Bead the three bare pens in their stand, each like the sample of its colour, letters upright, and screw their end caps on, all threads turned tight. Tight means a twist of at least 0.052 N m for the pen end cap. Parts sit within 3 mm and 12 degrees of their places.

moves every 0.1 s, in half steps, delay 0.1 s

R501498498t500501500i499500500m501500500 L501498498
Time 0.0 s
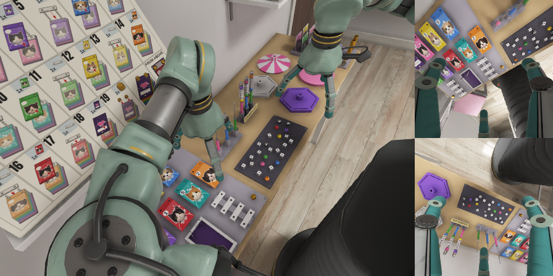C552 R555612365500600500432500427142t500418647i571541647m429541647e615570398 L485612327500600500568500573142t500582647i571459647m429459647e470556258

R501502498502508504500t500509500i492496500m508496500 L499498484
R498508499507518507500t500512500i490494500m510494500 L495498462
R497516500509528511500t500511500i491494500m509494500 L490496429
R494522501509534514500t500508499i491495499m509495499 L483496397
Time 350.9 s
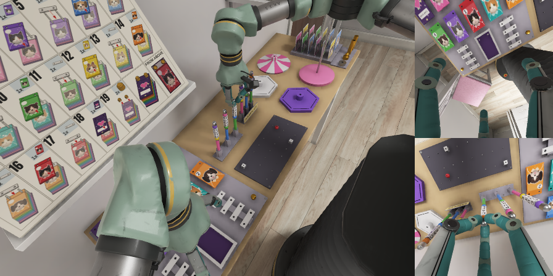C552 R504629384500600500400500492007t500489646i511504646m491508646e574561389 L476611276500600500561500579142t500582647i571459647m429459647e473558206

Rm512485490
hold
Ri484492491
R506496500
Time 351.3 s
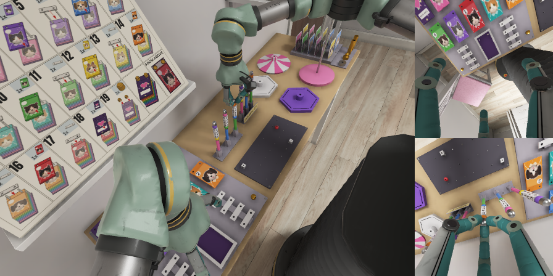C552 R504629385500600500400500498007t500488646i507508646m491507645e575561389 L476612276500600500561500579142t500582647i571459647m429459647e473558206

Ri486491491
hold
hold
R503498500500488500500i486490491m512486491
R503498500500478500500
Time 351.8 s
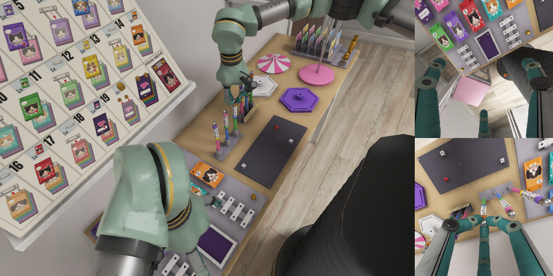C552 R504629385500600500400500497007t500488646i507508646m490507645e575561389 L476612276500600500561500579142t500582647i571459647m429459647e473558206

R503498500500468500500
R504498501500464500500i487489491m511486491
R504498501500462500500
R504500501500462500500
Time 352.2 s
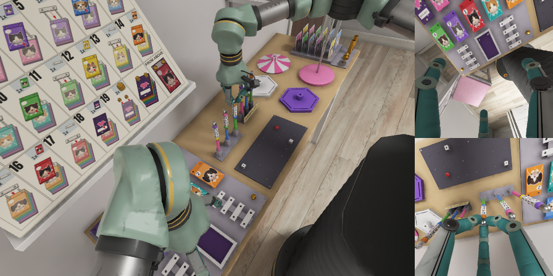C552 R504629385500600500401500484007t500488646i507508646m490505646e575561389 L476611276500600500561500579142t500582647i571459647m429459647e473558206

R504500501500472500500i489488491
Rt500509495i495491495m508492494
Rt500510495i494490495m509492494
Rt500512494i493489494m511491493
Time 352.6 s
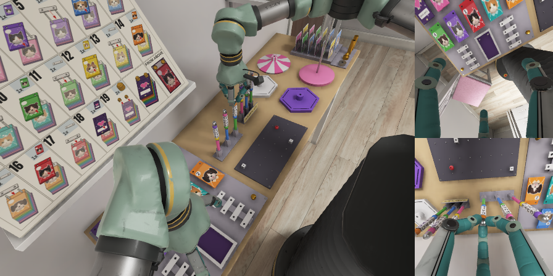C552 R504629385500600500405500468007t500487646i507507646m489504646e575560389 L476611276500600500561500579142t500582647i571459647m429459647e473558206

R503498500t500514493i491489493m512490492
Rt500515492i490488492m513490491
Rt500514493
Rt500509496i494493496m507494496
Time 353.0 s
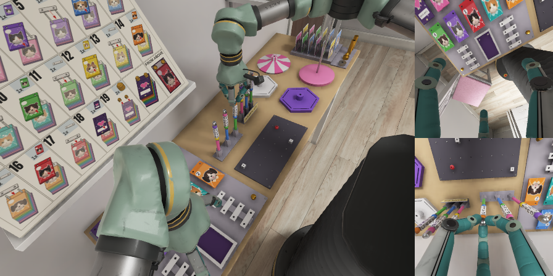C552 R504629385500600500406500467007t500486646i508506646m490504645e574560389 L476612276500600500561500579142t500582647i571459647m429459647e473558206

Rt500503499i498498499m502498499
Rt500499500i501501500m499500500
Rt500498500i502501500m498501500
Rt500497500i503501500m497501500
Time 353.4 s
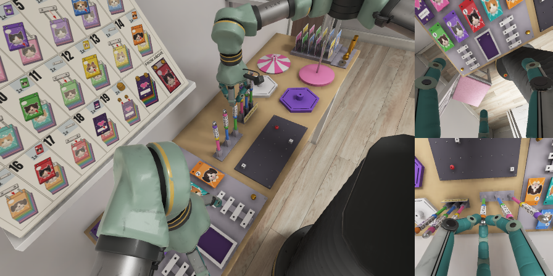C552 R504629385500600500406500467009t500485647i508507646m489505646e574560389 L476611276500600500561500579142t500582647i571459647m429459647e473558206

Rt500497500i503501500m497501500
hold
Rt500499500i504502500m498502500
Ri504501501
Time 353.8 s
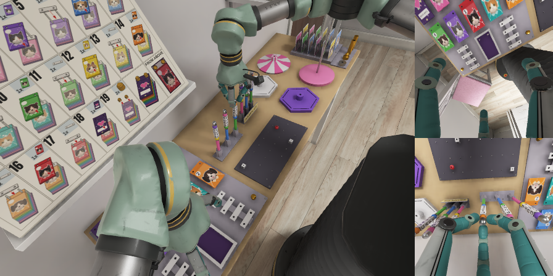C552 R504629385500600500406500467016t500482647i511508646m486506646e574560389 L476612276500600500561500579142t500582647i571459647m429459647e473558206

Rm498502501
Ri502500500
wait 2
Rt500505500i496498500m505498500
hold
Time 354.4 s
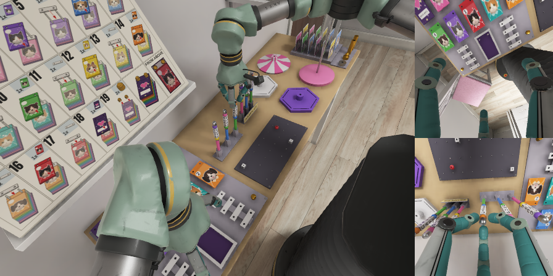C552 R504629385500600500406500467020t500482647i515509646m484508647e574560389 L476611276500600500561500579142t500582647i571459647m429459647e473558206

Rt500505500i496498500m505498500
Rt500505500i496497500m505497500
Rt500503500i496497500m505497500
Rt500502498i497498498m503498498
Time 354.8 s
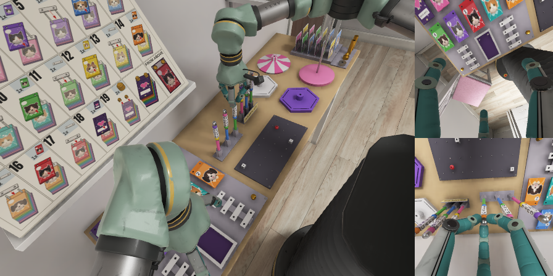C552 R504629385500600500406500467011t500487647i512507647m488507647e574560389 L476611276500600500561500579142t500582647i571459647m429459647e473558206

Rt500506496i493496495m507496495
Rt500507496i492495494m508495494
hold
Ri493496496
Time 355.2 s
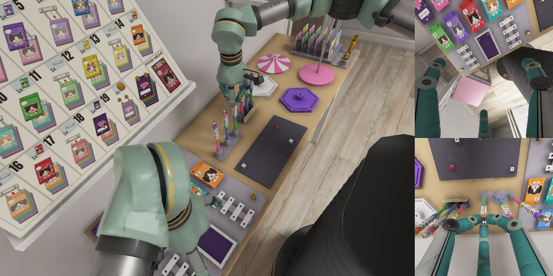C552 R504629385500600500406500467008t500487646i511506646m490506646e574560389 L476612276500600500561500579142t500582647i571459647m429459647e473558206

R504498498
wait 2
Rm507496496
Rt500503499i497498499m503498499
Rt500499500i501500500m499500500
Rt500498500i501501500m499501500
Rt500497500i502501500m498501500
Rt500496500i503502500m497502500
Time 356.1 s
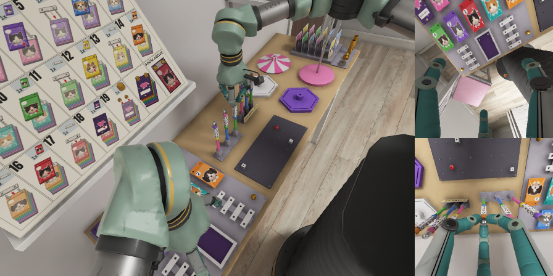C552 R504629385500600500406500467012t500485647i512507646m488507647e575560389 L476611276500600500561500579142t500582647i571459647m429459647e473558206

hold
Rm497502500
R503498500t500499500i502501500
Rm498501500
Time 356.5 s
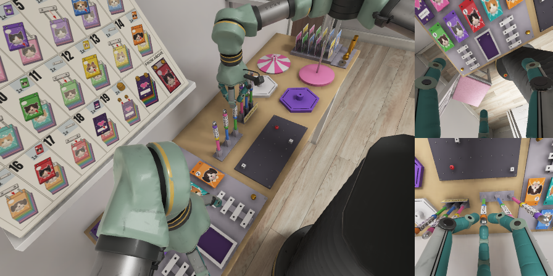C552 R504629385500600500406500467019t500482647i515509646m485509647e575560389 L476611276500600500561500579142t500582647i571459647m429459647e473558206

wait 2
R507480498503498503500t500495500i505502500m496502500
R514462493503496505500t500487500i512507500m489507500
R534452479506494508500t500479500i518510500m482510500
R556452464506494511500t500475500i522513500m477513500
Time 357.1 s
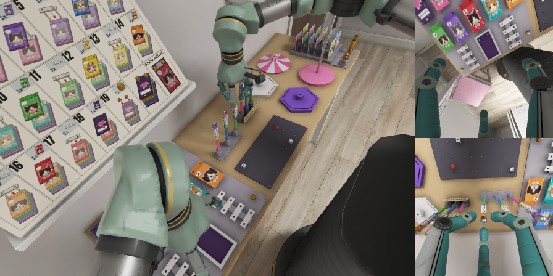C552 R505626384499600501406499466036t500473647i522513646m478513647e575559389 L476612276500600500561500579142t500582647i571459647m429459647e473558206

R581460444508492512500t500480500i518511500m481511500e572466534
R599466433508492512500e579468535
R611472425508490512500
R614474422508490512500m498501500
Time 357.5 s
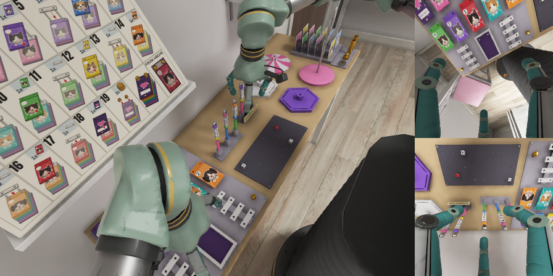C552 R516620376492600505408495462083t500450647i542525646m457525647e586554394 L476611276500600500561500579142t500582647i571459647m429459647e473558206

R611476425508490512500
R605478430506490511500
R587480441508490509500e545496516
R569484452508492509500e526522515
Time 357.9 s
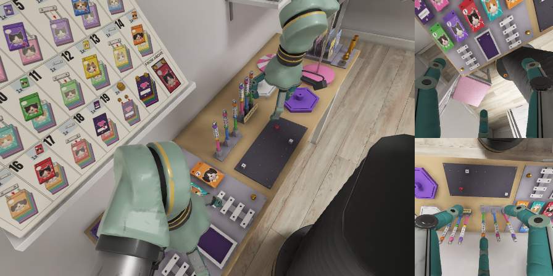C552 R532617364485598509410491457085t500450647i543525646m456525647e598550398 L476611276500600500561500579142t500582647i571459647m429459647e473558206

R545490470e514528512
hold
R510498495502498501500
hold
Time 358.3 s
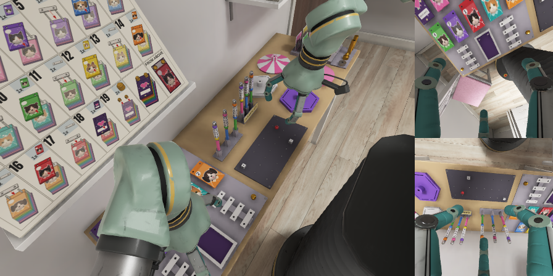C552 R539615360481598512412489454085t500450647i543525646m456525647e602553400 L476612276500600500561500579142t500582647i571459647m429459647e473558206

hold
hold
hold
hold
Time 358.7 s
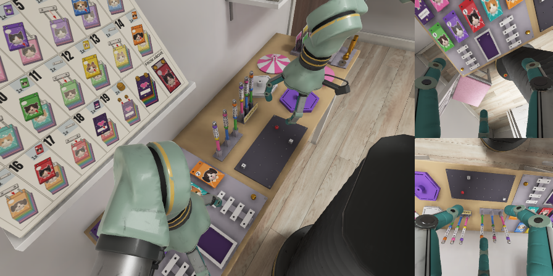C552 R539615360481597512412489453085t500450647i543525646m456525647e602553400 L476611276500600500561500579142t500582647i571459647m429459647e473558206

hold
hold
hold
hold
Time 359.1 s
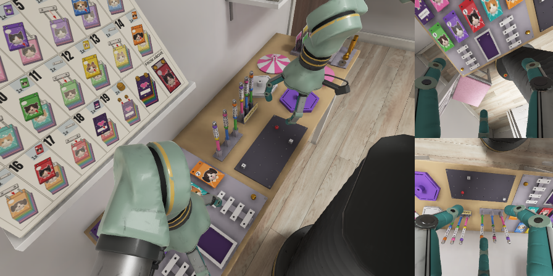C552 R539616360481597512412489453085t500450647i543525646m456525647e602553400 L476611276500600500561500579142t500582647i571459647m429459647e473558206

done
